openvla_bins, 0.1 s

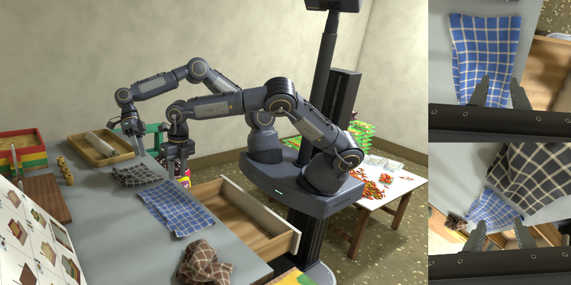R -275 39 1123, 31 94 -17, 14 13 98, 45. L -128 110 1035, -7 92 38, 77 -19 61, 34. Base. Camera 1390, 7 -92 -39

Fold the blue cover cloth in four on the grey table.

126 128 130 122 124 124 104 121 129 142 128 128 129 78 128 128 128
